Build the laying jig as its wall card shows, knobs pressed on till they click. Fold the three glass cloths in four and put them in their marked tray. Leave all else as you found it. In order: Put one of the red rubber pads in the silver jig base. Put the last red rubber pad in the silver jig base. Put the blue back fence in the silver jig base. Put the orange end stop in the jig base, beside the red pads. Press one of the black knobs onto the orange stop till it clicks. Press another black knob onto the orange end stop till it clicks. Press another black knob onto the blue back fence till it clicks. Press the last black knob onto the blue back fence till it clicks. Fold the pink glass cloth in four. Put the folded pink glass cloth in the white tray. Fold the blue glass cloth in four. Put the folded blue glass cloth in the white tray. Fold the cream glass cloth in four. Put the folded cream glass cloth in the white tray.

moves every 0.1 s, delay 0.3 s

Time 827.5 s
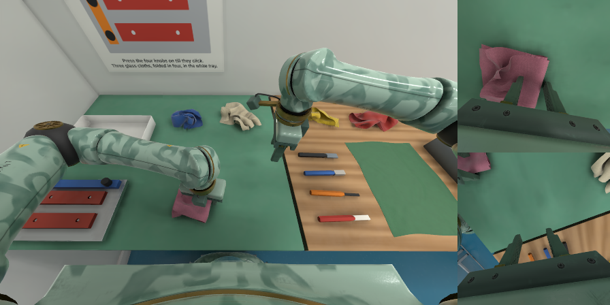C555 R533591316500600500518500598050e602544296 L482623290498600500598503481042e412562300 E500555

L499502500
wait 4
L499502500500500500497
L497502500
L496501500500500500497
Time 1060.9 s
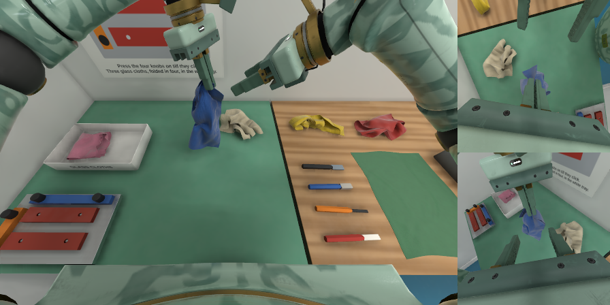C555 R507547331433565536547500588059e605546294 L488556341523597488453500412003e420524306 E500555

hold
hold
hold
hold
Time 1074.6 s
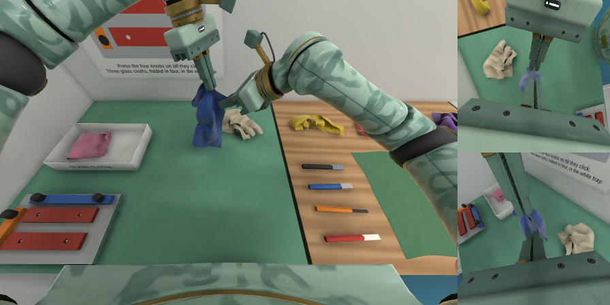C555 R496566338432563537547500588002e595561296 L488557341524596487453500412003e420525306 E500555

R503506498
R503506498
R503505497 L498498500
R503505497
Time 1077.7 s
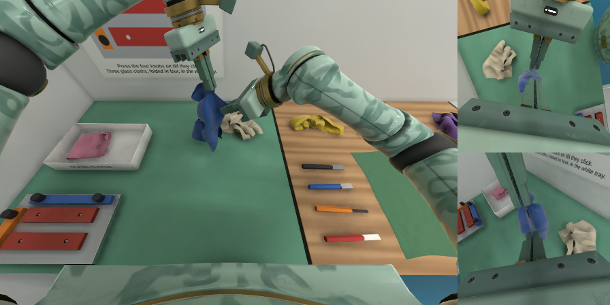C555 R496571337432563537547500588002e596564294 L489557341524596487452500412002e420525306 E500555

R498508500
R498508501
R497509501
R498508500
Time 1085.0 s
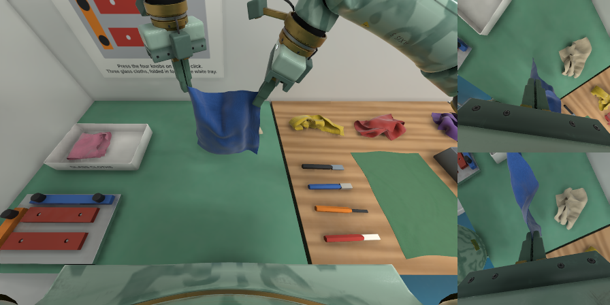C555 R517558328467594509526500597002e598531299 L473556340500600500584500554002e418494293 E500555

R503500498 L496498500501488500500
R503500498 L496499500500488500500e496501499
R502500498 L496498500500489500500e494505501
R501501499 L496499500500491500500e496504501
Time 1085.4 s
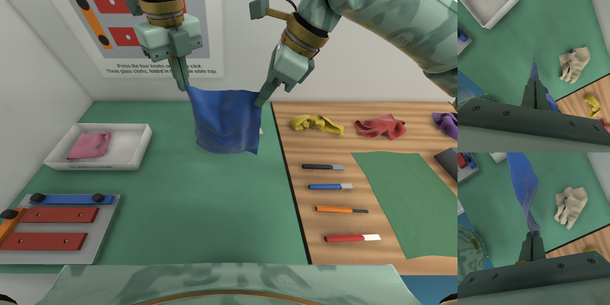C555 R518558327467594509526500597002e599531298 L471556340500600500574500567002e416494293 E500555

R501500499 L497499500500493500500
hold
hold
L500500499
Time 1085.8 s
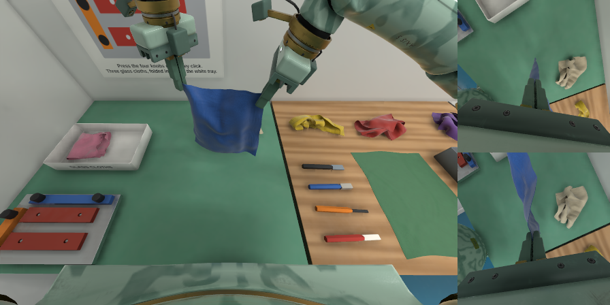C555 R518558327467594509526500597002e600532298 L470556340500600500564500577002e415495293 E500555

hold
hold
hold
hold
R497501502 L497500502
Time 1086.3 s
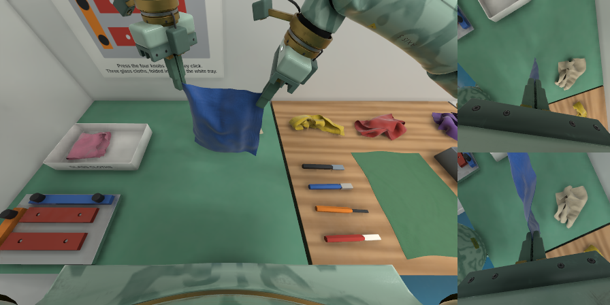C555 R519558327467594509526500597002e600532298 L469555340500600500562500579002e415494293 E500555

R494502506 L493501506
R490502510 L489502510500501500500
R487502512 L487503513500502500500
R486503513 L486503514501502500500
R486503513 L486503514501502500500
R486503514 L486503513
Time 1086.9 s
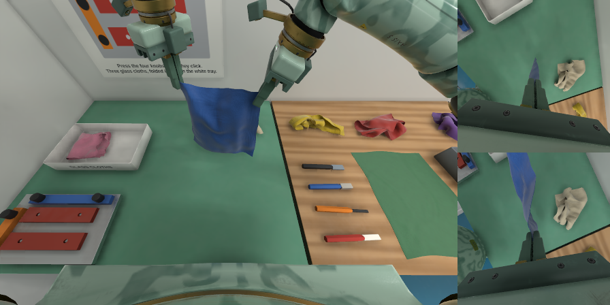C555 R516559329467594509526500597002e597532299 L467556342500600500562500578002e414496293 E500555

R486503514 L486503514500502500500
R486503514 L486503514500502501500
R486503513 L487503514500502501500
R486503513 L487503513501502500500
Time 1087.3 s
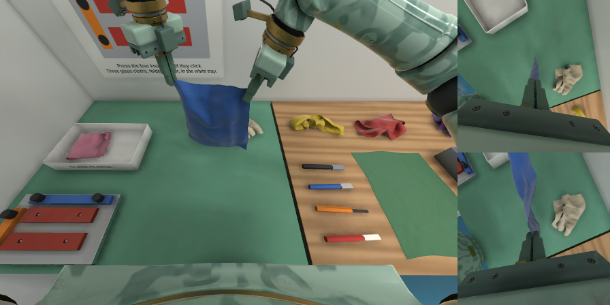C555 R510560335467594508526500597002e590533303 L461557348500600500564500577002e412499295 E500555

R486503513 L486503513501502500500
R485503513 L485503514500502500500
R486503513 L486503514500502500500
R488505511e483507504 L488504511
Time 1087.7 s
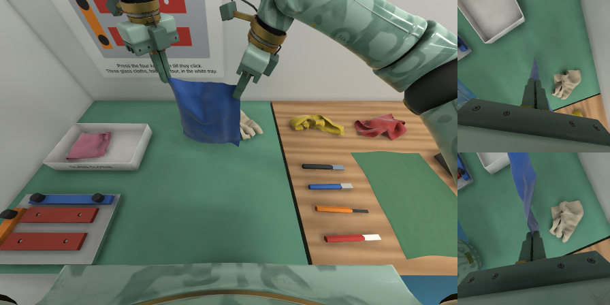C555 R505562341467594508526500597002e583533305 L455559354500600500567500574002e412502296 E500555

R489506507 L489506507501502500500
R491508501 L491508502
R492510496 L493510497
R495512491 L495513491
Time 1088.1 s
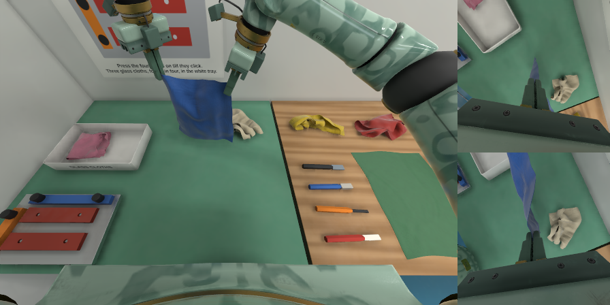C555 R499564347467594508526501597002e576535307 L449561360500600500569500573002e412506298 E500555

R497514488 L496514488
R497513486 L496513486
R496511484 L496511484
R496508482 L496508482
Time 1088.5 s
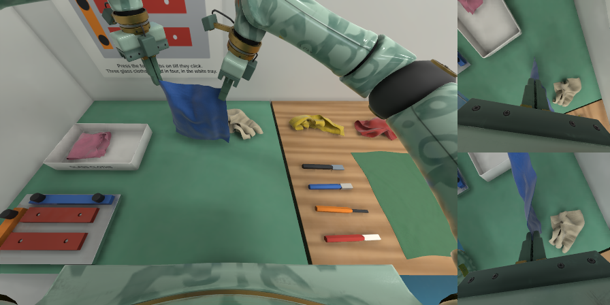C555 R495568346467594509526500597002e574538308 L446565360500600501570500572002e408508297 E500555

R495506481 L496506481
R495505481 L495504481
R495504480 L494503481
R495503480 L495503480
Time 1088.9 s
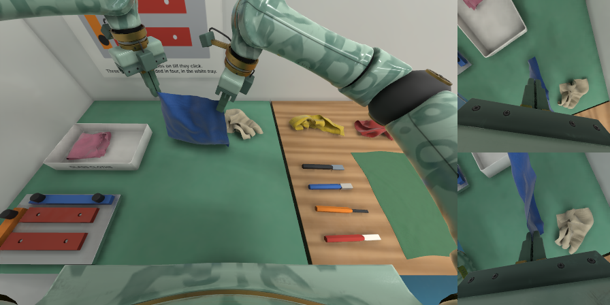C555 R494573340467594509526500597002e576541307 L444570353500600501570500572002e402509294 E500555

R495502480 L495504480
R495503480 L495503480
R495503481 L495503481
R496502484 L496502484
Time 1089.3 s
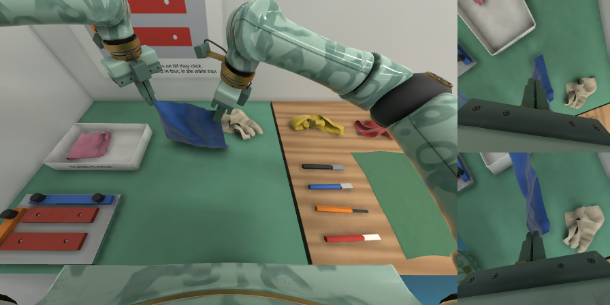C555 R492575332467594509526500597002e577542307 L442572346500600501570499572002e396508290 E500555

R497501488 L497502488
R499501493 L499501493
L500500497
hold
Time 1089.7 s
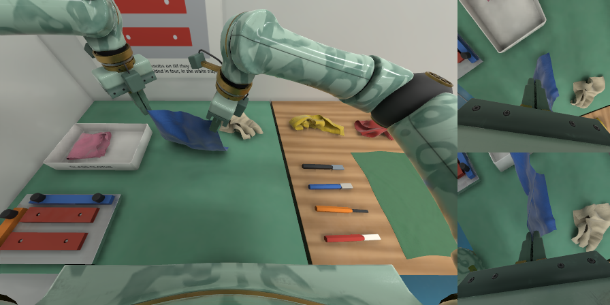C555 R490576325467594509526500597002e577542307 L440574338500600501570499572002e390509286 E500555

hold
hold
hold
hold
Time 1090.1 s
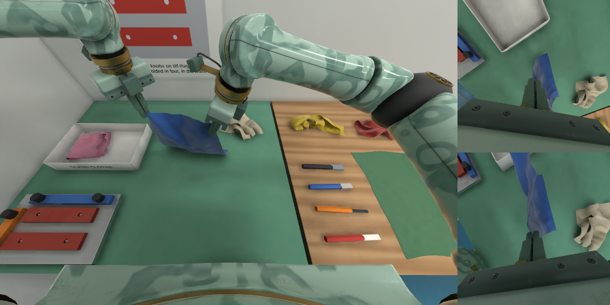C555 R489577323467594509526500597002e577542307 L440574336500600500570500572002e389509285 E500555

hold
R499501496 L499501497
R498504493 L498504493
R497508489 L497508489500501500500
R496510486 L496510486
R496511485 L496511485
R496511484 L496511485499501500500
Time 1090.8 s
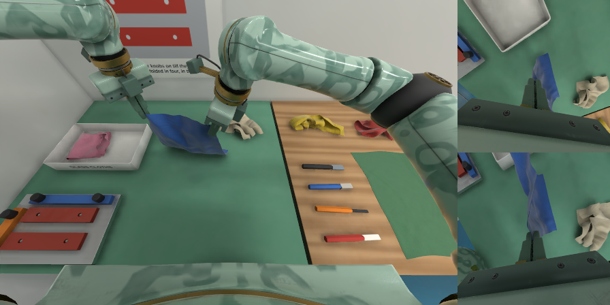C555 R489578322467594509526500597002e577542307 L440575335500600500570500572002e388509284 E500555

R497511484 L497511485
R497511485e497510499 L496511485500501500500
R497511486 L496511485500501500500
R496512486 L496512486500501500500
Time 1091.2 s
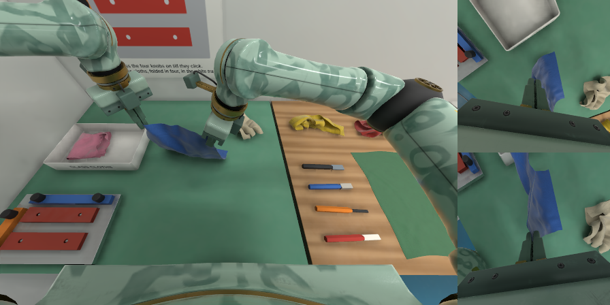C555 R487582316467594509526500597002e576545307 L438580329500600500571500571002e385511282 E500555

R496513486 L497513486
R497513487 L497513487
R497513487 L497513488
R497513487 L497513487
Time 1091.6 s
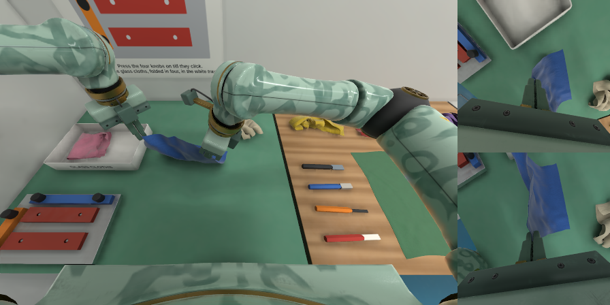C555 R486588310467594509526500597002e575549307 L436585324500600500572500570002e381514279 E500555

R497513487 L497513487
R497513487 L496513487
R497514487 L497514487
R497513487 L497513487
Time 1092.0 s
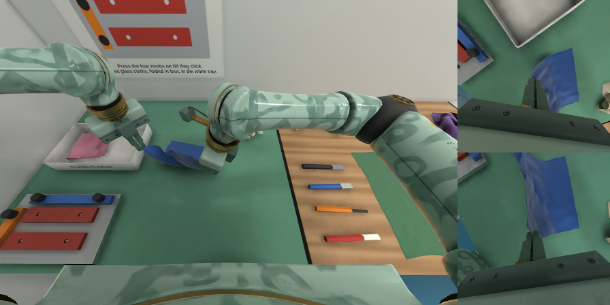C555 R484593305467594509526500597002e573552306 L435591318500600500572500569002e378517277 E500555

R497510490 L498510490
R498507492499500500500 L498507493
R499504495 L499504496
R500501498
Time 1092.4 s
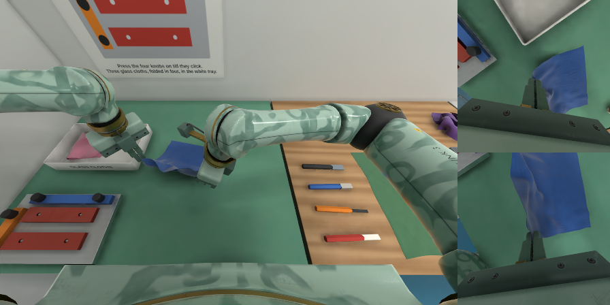C555 R483599300467594509526500597002e572556306 L434597313500600500572500569002e376520275 E500555

hold
hold
hold
hold
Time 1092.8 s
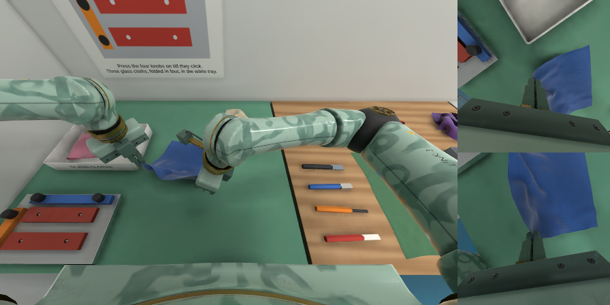C555 R482601298467594508526501597002e571558305 L433599311500600500572500569002e375522274 E500555

hold
R502499503499500500500 L501499503499500501500
R504498507498500501500 L501498508497499501500
R506497512496500502500 L503497514495498501500
R506497516495500502500 L504496517494498502500
R507497518494500501500 L504497519494498502500
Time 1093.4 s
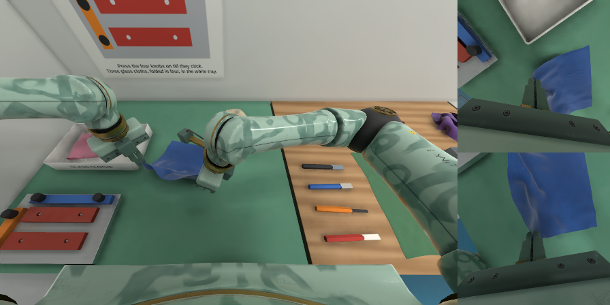C555 R483601299467594507526501597002e571558305 L433599312499600499572501569002e376521275 E500555

R506499517494500502500 L504499519494499502500
R506501517494500502500e508508496 L505501519493499502500
R506503517494500502500 L505503519493500502500
R505504517493500502500 L505504519493500502500
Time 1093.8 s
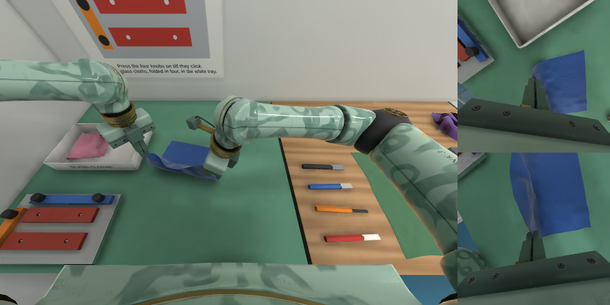C555 R485600305465594500526510596002e576558304 L435598319497599490570509571002e381519282 E500555

R504505517493500502500 L505505519493500502500
R504505516493500502500 L505506518493500502500
R505506516494501502500 L505507517493500502500
R505508516494501502500 L505508516493500502500e522516517
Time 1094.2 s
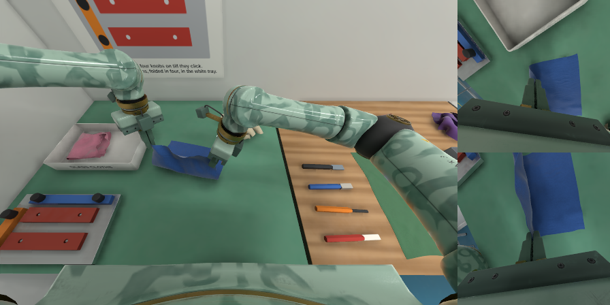C555 R488601312462592491525520595002e578561303 L437599328494598479569519570002e390519290 E500555

R504509515494500502500 L504510516494500502500
R503510514493500502500 L504511516494500502500e523520515
R504510514493500501500 L504511516493500502500e526522515
R504511513494500501500 L504512514493500502500e526523513
